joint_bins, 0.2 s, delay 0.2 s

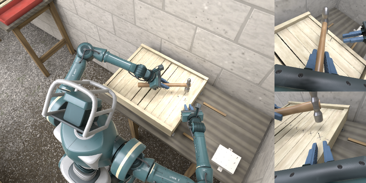R joints 82 80 -93 115 -86 23 -12, 511 -266 161, 65 54 -53, 64 -77 0, 16. L joints 111 15 -112 93 -95 30 33, 533 -104 217, 42 -59 -69, -82 -57 -1, 21. Torso joints 260. Base. Camera -81 -406 1287, 38 34 -86, 60 -80 -5

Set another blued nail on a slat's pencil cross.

128 129 128 128 129 128 127 38 128 128 128 128 128 128 129 1 128 128 128 128
